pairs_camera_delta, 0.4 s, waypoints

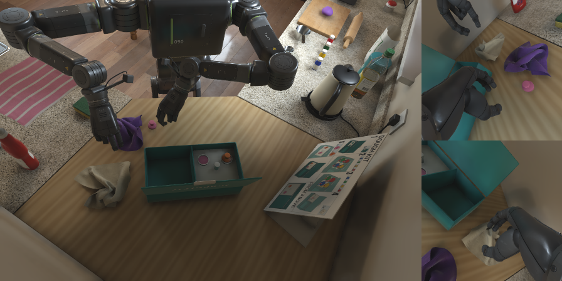R -315 -7 911, -12 52 85, 38 81 -44, 40, tips 15 20 124, 24 74 125, 6 75 125, -10 40 66, -21 39 60. L -164 -90 1065, -12 52 85, 59 -65 48, 37, tips 15 -21 125, 24 -73 125, 7 -73 125, -10 -41 66, -21 -39 60. Base. Camera 988, 12 -52 -85

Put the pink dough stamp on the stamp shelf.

R: position x=+0 y=+0 z=+0 grip=+1 thumb thumb_x=+0 thumb_y=+0 thumb_z=+0 index index_x=+0 index_y=+0 index_z=+0 middle middle_x=+0 middle_y=+0 middle_z=+0 ring ring_x=+0 ring_y=+0 ring_z=+0 little little_x=+0 little_y=+0 little_z=+1 | L: position x=-61 y=-10 z=+33 rotation rx=-0.5 ry=+1.6 rz=+2.9 grip=+1 thumb thumb_x=+0 thumb_y=+0 thumb_z=+0 index index_x=-1 index_y=+0 index_z=+0 middle middle_x=+0 middle_y=+0 middle_z=+0 ring ring_x=+0 ring_y=+0 ring_z=-1 little little_x=-1 little_y=+0 little_z=+0 | base forward=+0 left=+0 turn_left=+0.0
